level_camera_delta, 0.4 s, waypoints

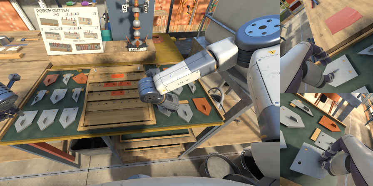R 139 486 325, 4 99 15, 99 -6 9, 0, tips 15 39 124, 24 51 126, 6 53 125, -10 40 60, -21 39 54. L -586 469 270, -7 99 14, 100 6 7, 26, tips 15 -26 124, 24 -68 125, 7 -68 125, -10 -40 66, -21 -39 59. Base. Camera 558, 0 76 65, 100 0 0

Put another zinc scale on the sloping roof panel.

R415457493508501500500t503518493i497490496m499492496r499502496l500501498 L499500500500500500499t500500500i500500500m500500500r500500500l499500500
